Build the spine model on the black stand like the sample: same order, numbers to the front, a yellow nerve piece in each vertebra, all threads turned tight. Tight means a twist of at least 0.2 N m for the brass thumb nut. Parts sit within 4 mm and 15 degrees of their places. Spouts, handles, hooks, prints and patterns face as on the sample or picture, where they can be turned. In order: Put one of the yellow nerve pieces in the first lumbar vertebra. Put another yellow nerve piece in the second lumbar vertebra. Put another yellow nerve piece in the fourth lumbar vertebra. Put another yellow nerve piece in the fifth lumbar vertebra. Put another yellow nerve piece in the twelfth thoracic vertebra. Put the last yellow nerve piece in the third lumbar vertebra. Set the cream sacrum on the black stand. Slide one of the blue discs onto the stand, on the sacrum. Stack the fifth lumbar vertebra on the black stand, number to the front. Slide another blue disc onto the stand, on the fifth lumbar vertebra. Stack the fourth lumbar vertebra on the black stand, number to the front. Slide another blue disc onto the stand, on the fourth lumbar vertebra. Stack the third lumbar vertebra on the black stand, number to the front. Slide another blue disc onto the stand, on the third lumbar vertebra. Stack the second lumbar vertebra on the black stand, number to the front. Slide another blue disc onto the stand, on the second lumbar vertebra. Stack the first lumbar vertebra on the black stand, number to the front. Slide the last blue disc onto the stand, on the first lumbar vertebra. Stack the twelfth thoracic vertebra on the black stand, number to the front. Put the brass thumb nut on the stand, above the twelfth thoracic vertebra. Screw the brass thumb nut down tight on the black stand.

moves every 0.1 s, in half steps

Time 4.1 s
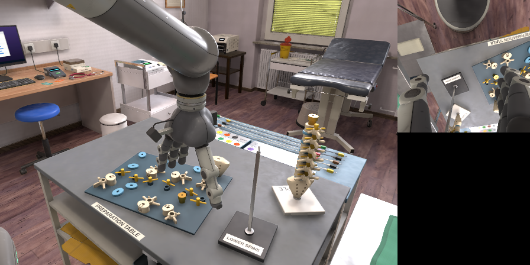C526 R499595385500600500442500582152t500408676i530590678m500590678r470590678e433482326

hold
Ri500503499r500503499
Ri500513494r500513494
Ri500520490r500520490
Ri500528482r500528482
Ri500522485r500522485
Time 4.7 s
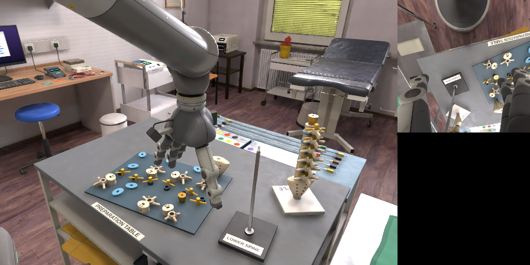C526 R499595385500600500442500582152t500407676i530613666m500590678r470613666e433482326

Ri500515489r500515489
Ri500508494r500508494
hold
Rt500501500m500499500
R494490504t500509500m500491500
R485474513t500512500m500488500
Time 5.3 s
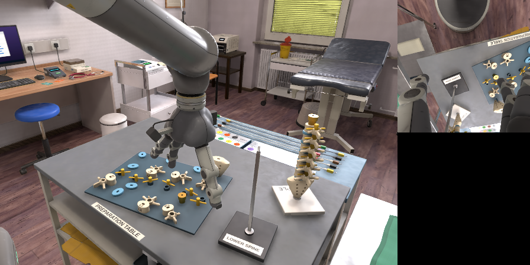C526 R499594385500600500442500582152t500410676i530625657m500587679r470625657e432482326

R461466534t500511500m500489500
R432470558t500509499m500490499
R411486577t500508499m500490499
R401502585t500507500m500489500
R404522582t500507500m500488500
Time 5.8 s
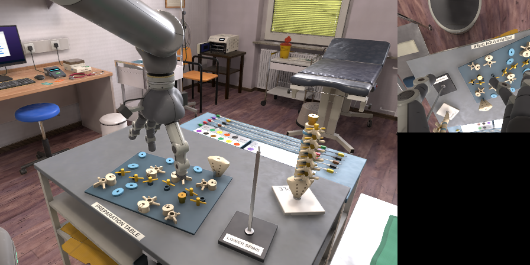C526 R480589402500600500443500582121t500425676i530625657m500569678r470625657e427481328

R412538575t500507500m500488500
R435546555502500501500t500508500m500488500
R465546530t500508500m500488500
R486532511t500508500m500488500
R497514501t500509500m500488500
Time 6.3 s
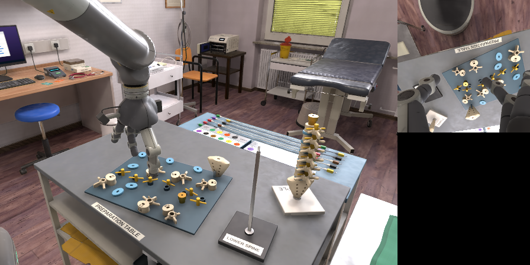C526 R465599414500600500443501582094t500435676i530625657m500551678r470625657e429483335

Rt500509500m500488500
Rt500510500m500488500
Rt500510500m500488500
Rt500510500m500488500
Rt500511500m500495500
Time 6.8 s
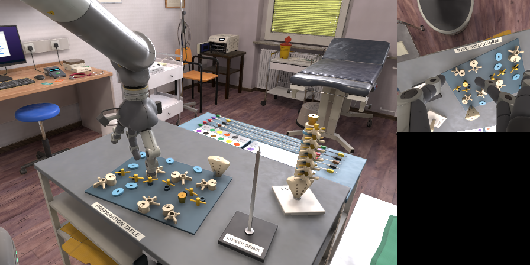C526 R465600414500600500443500582063t500447676i530625657m500534678r470625657e429483335

Rt500511500m500495500
Rt500512500m500497500
Rt500512500
Rt500513499 B503500500
Rt500507498i500498501m500490497r500498501 B515500500
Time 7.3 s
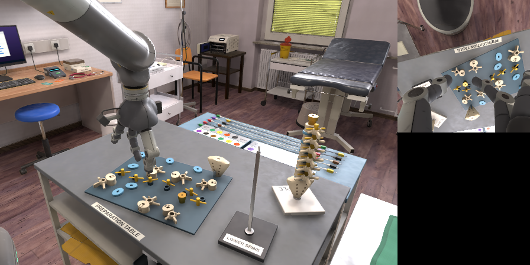C526 R465600414500600500443500582042t500463676i530625657m500529678r470625657e429483335

Rt500503499i500499500m500499500r500499500 B530500500
Rt500505499i500499500m500493498r500499500 B543500500
Rt500514497i500496504m500484495r500496504 B549500499
Rt500500501i500502499m500502500r500502499 B548500499
Rt500499501i500502499m500508502r500502499 B541500499
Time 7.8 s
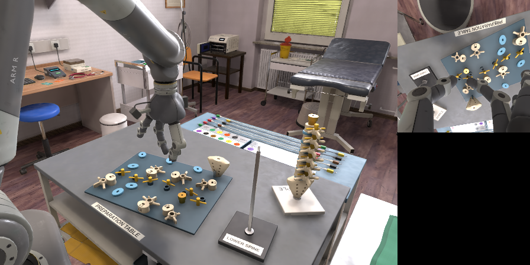C526 R484600427500600500443500582018t500474674i530622659m500516674r470622659e447483348

B527500500
Rm500507502
hold
hold
hold
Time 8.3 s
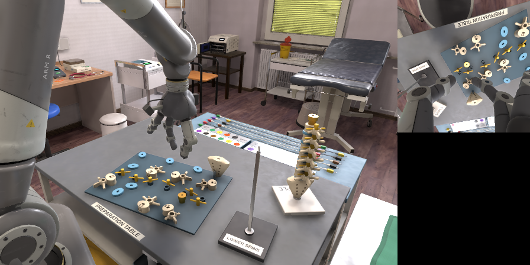C526 R489599431500600500443500582035t500470676i530625657m500528678r470625657e453483352

hold
hold
hold
hold
R511504501t500505500m500495500
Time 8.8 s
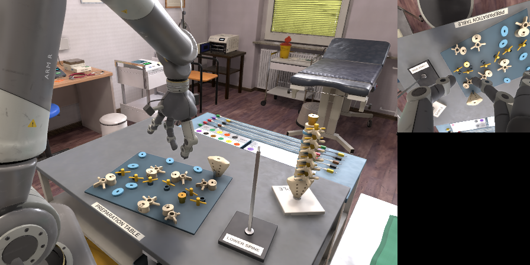C526 R489600431500600500443500582035t500470676i530625657m500528678r470625657e453483352

R519510502
R523520502500502500500
R525528503500508500500t500507498i500498501m500489497r500498501
R528542502502522501500t500501500i500499500m500499500r500499500
R530554503502538501500i500501499r500501499
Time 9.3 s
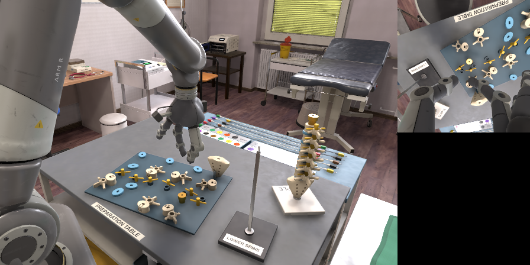C526 R495606432500600500449500586019t500476675i530623658m500519677r470623658e458486356

R530566503504552502500
R527572504504564500500
R523576502504570500500
R520578501507568499500
R513576500505560498500
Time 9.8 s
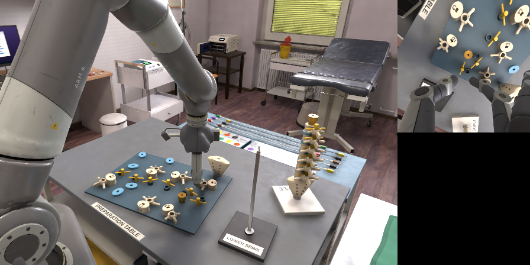C526 R502626433500600504506496600024t500475675i530625656m500523678r470625656e464492366

R509570500504550500500
R504556502503532499500
R500540500503514499500
R499520497
R501506498501500498500
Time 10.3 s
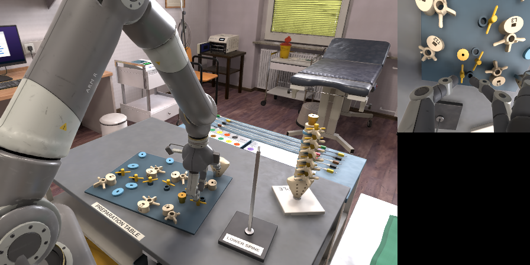C526 R504640433501600505532494595024t500475675i530625656m500523678r470625656e467497373

hold
R499498502500500500500
hold
R500500500
R498512499
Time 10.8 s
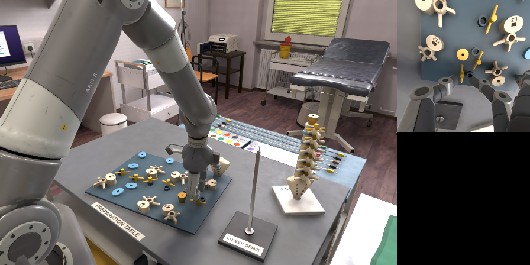C526 R504640433502600505532494595024t500475675i530625656m500523678r470625656e467497373

R498524499
R498526499
R498522499t500503500m500496500
R500514500t500504500m500495500
hold
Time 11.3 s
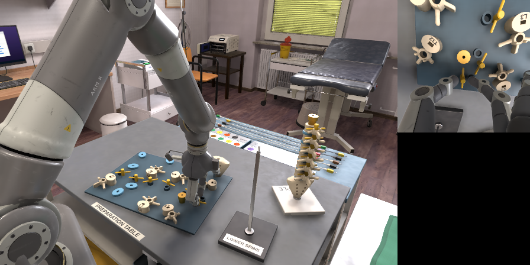C526 R503646433502600505532494595020t500477675i530625656m500520678r470625656e469500376

Rt500504500m500495500
Rt500504500m500495500
Rt500504500m500495500
Rt500504500m500495500
Rt500499500m500499499
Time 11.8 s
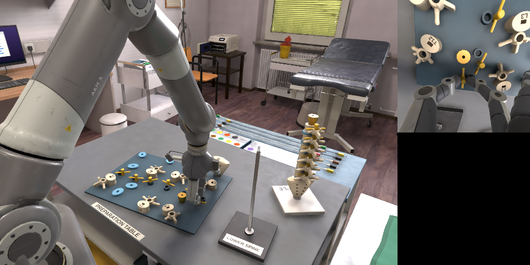C526 R503646433502600505532494595010t500482676i530625656m500515678r470625656e469500376

Rt500502499i500497502m500495498r500498502
Rt500505498i500494505m500491496r500494505
Rt500507497i500493506m500489495r500493506
Ri500492506m500490496r500493506
Rt500507497i500492506m500490496r500492506
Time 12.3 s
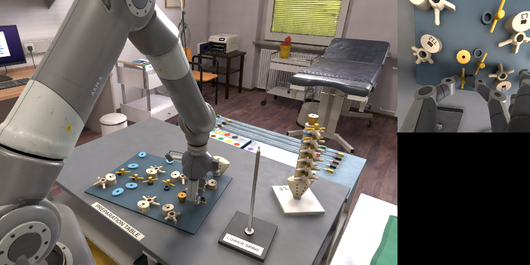C526 R503646433502600505532494595008t500482675i530618662m500513677r470619662e469500376

Rt500507498i500492506r500492506
R500498500i500492505r500492506
R500482500i500492505r500492505
R500466500i500492505r500492505
R500464504500506500500i500492505
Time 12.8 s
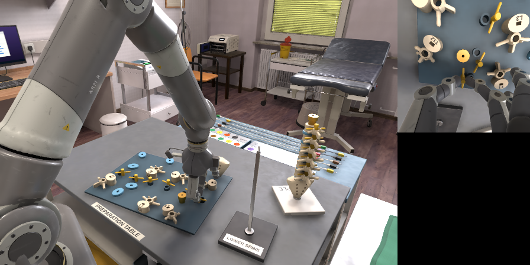C526 R503642433502600506532494595008t500482675i530606670m500513677r470607671e468498374

R503470512500512500500i500492505r500494503
R505472522500528500500i500492504r500495503
R507470532500544500500
R509470540500560500500r500495502
R509476545500572500500i500497501r500498501
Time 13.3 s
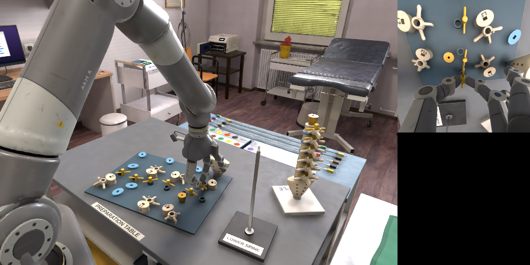C526 R505634440504600505561494579008t500482675i530596676m500513677r470600674e463497376

R510482547500578500500
R509488549500578500500r500497501
R511498550500576500500r500498501
R511510550500572500500
R509522540500560500500r500498501
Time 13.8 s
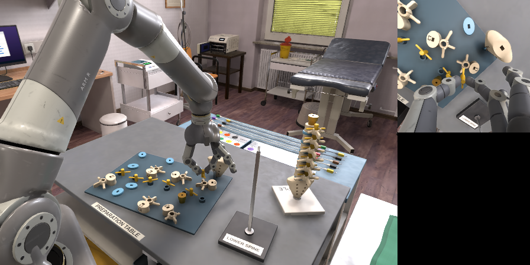C526 R508632453505600501598495518008t500482675i530594676m500513677r470597676e457505388

R507530528501544498500
R505530513503526499500
R502524505502510501500
R502514501
R500504500501500498500
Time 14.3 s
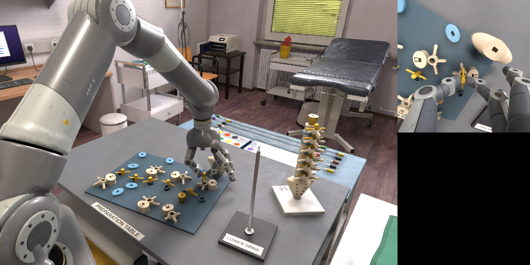C526 R509639457505600500600495495008t500482675i530594676m500513677r470595677e457511395

hold
hold
R502510496
R502518496
R502520496
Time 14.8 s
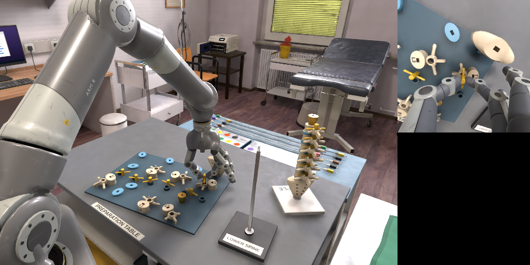C526 R509641457506600500600494495008t500482675i530594676m500513677r470595677e457511395

R501516498t500505498m500493498
R498510499t500502499m500498499
R500506500t500499500m500501500
Rt500498500m500502500
Rt500496500m500503500
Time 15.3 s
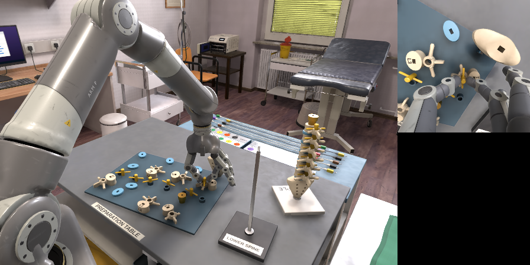C526 R509643457506600500600494495011t500481676i530594676m500515678r470595677e457512396

Rt500496500m500503500
Ri500502499m500504500r500502499
Ri500515492m500504500r500515491
R498498499t500497500i500517491m500505500r500522487
R498484499i500517490r500523485
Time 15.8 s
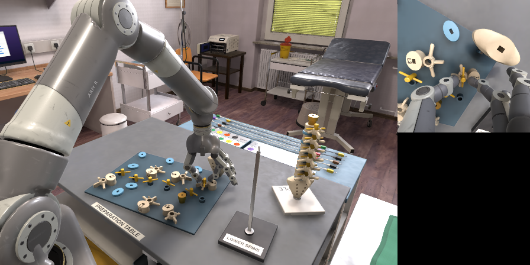C526 R509643457506600500600494495020t500477676i530605671m500520678r470606670e457512396

R499470497i500515489m500503500r500516489
R496470494500504500500i500513490r500509492
R490480488500510500500i500510492r500505496
R486488489499528502500r500502498
R486492489499546502500i500503497r500504496
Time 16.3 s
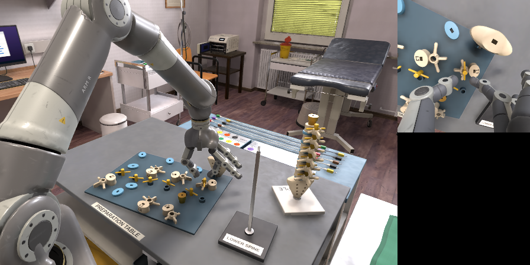C526 R507637455506600499599494484025t500475676i530622658m500523678r470622660e454508393

R487496485500566500500r500503497
R484496483500580500500r500503497
R484496483500584500500i500501500r500504496
R486500484500584500500i500500501e461510516
R486502487499586502500i500500501
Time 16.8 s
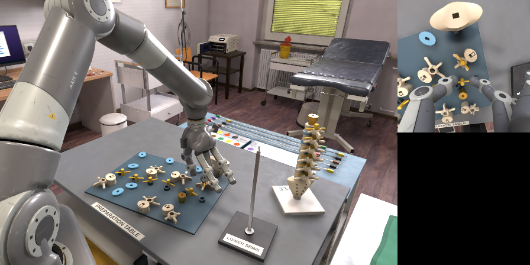C526 R503636450504600496563495422025t500475676i530625656m500523678r470622660e445509396

R486502487499584502500r500503497
R487504485498578499500
R486504484498570499500
R486506487500558500500i500501499
R490508488500546500500r500503497
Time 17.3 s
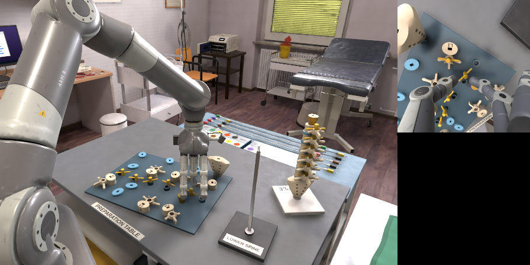C526 R499637447500600495497495400025t500475676i530623658m500523678r470621660e437511399

R492512489500528500500
R491514491500512500500i500502498
R496510494r500503497
hold
Rr500503497
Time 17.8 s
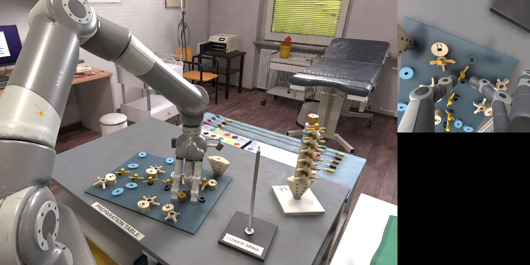C526 R498640445499600495483494402025t500475676i530623659m500523678r470619662e435512399

Rr500503497
R500500500r500503497
R500512500r500503497
R500524500r500503497
R500528500
R500522500t500504500i500502498m500496500r500509493
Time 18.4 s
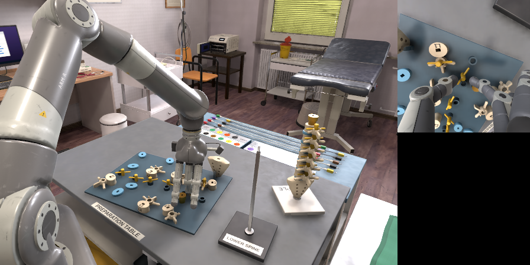C526 R498644445499600494483494402025t500475676i530623659m500523678r470615665e436514401

R500514500m500495500
Rt500504500
Rt500504500m500495500
R498500499t500504500m500495500
Rt500504500m500495500
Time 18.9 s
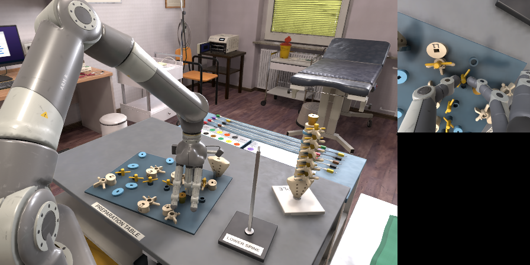C526 R498646445499600495483494402013t500480676i530622659m500516678r470623658e436515402

Rt500504500m500495500
Rt500499500m500499500
Rt500502499i500502498m500495498r500500499
Rt500505498i500498501m500491496r500497502
Rt500508497i500494505m500489495r500493506
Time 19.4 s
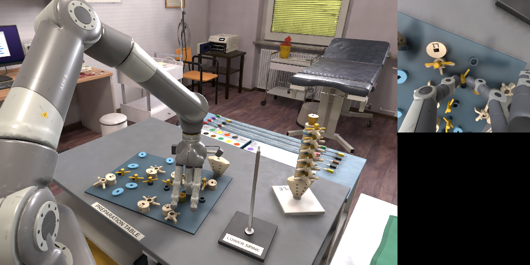C526 R497646445499600495484494402009t500482676i530621661m500513678r470620661e436515402

Ri500492506r500493506
Ri500494505r500494505
Ri500495503m500490496r500494504
R500496500i500498501
R500480500i500498501r500498502
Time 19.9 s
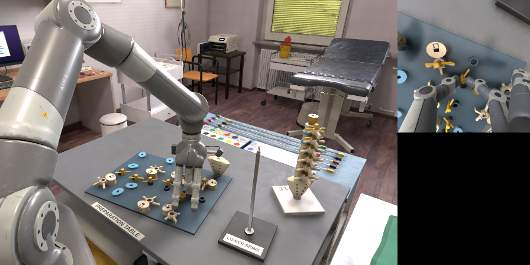C526 R497646445499600494484494402008t500482675i530609669m500513677r470607671e436515402

R495462497i500494503
R474454490500498500500
R450454480i500494504r500499500
R417462469500496500500i500493503r500497502
R393474459500492500500i500495503r500495503
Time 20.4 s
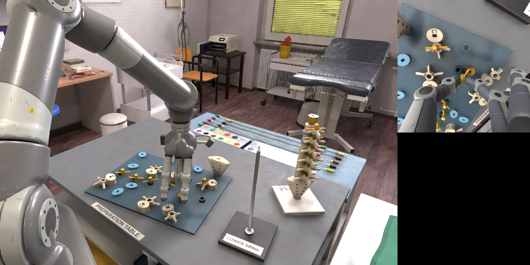C526 R486635441499600495485495401008t500482675i530602674m500513677r470606671e428505392

R390494457499492502500i500498501r500495503
R401512461497494501500i500497501r500498501
R433526474i500498500r500498501
R462530486
R485520495i500498501r500498501
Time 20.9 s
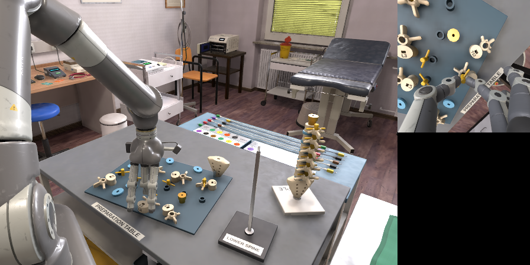C526 R464638432500600495490495401008t500482675i530596675m500513677r470602673e418499384

R496506498
hold
hold
R501508503
R499516502
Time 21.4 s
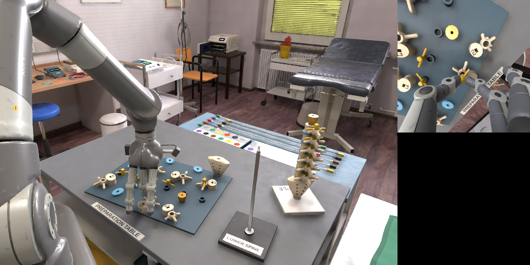C526 R464639432500600494490494401008t500482675i530595676m500513677r470601674e418500385

R500518500501500498500
R500516500t500505498m500492497r500499500
R498510499t500502499m500497499
R500506500t500499500m500501500r500501500
Rt500498500m500502500r500501500
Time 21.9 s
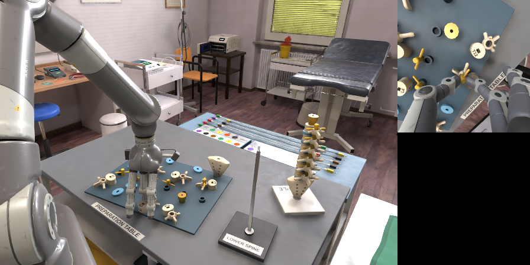C526 R464643432500600495490495401009t500482675i530595677m500514678r470600674e418501387

Rt500496500m500503500
Rt500496500m500504500
Ri500502499m500504500r500501499
Ri500516491m500504500r500512492
R500496500t500497500i500520488m500505500r500518488
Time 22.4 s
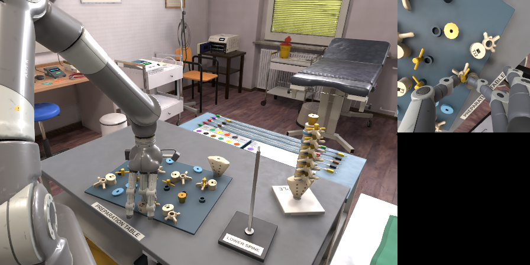C526 R464643432500600495490495401018t500478676i530598675m500519678r470603673e418501387

R500484500i500520487r500518487
R499470502i500515490r500513490
R492464512500498500500i500510492r500508493
R485466526500496500500i500507494
R473472551500490500500i500503497
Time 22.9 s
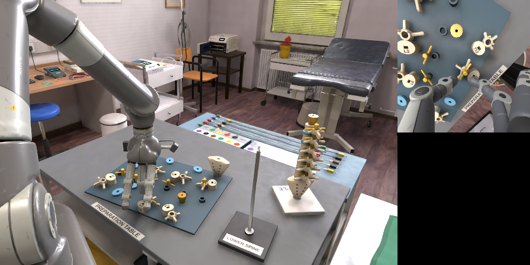C526 R462636435500600495491495400024t500475676i530620661m500523678r470623658e416499383

R462480573499484502500i500505496
R453490588499478502500i500505496
R449502595500476500500i500505496
R451514587500478500500
R460524572500482500500i500501499
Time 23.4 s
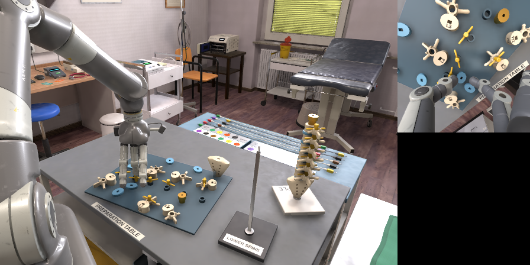C526 R450634458501600494511494401025t500475676i530624657m500523678r470624657e411507392

R475528548502490501500
R489528523
R498516508
R501504503502500501500
hold
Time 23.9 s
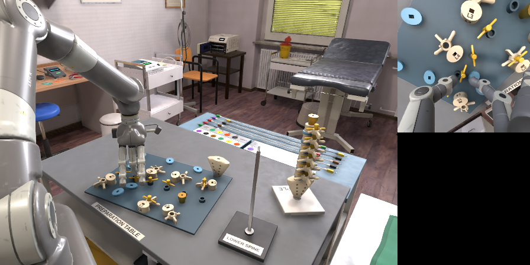C526 R446640465501600494515494401025t500475676i530625657m500523678r470624657e411513397

hold
R499514497
R500526496
R501528498
R501522498t500503500m500496500
